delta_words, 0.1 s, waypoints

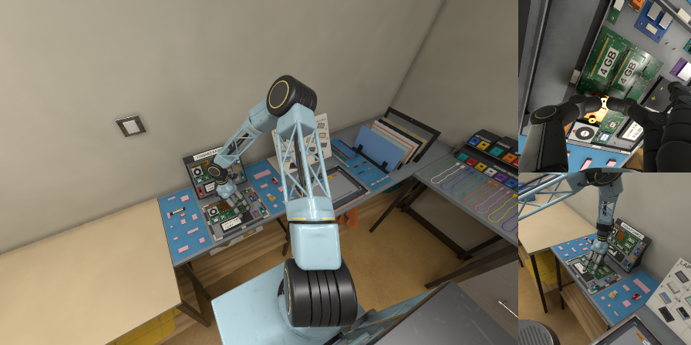R -164 910 628, 9 99 -7, 79 -11 -61, 5, tips 0 -16 158, 30 110 167, 0 12 161, -30 111 167. Base. Camera 936, 0 72 69, 100 0 0

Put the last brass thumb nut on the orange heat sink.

R left 1 near 2 tipnear 1 cw 39 close 5t500508496i500490506m500488493r500489507 B500500500
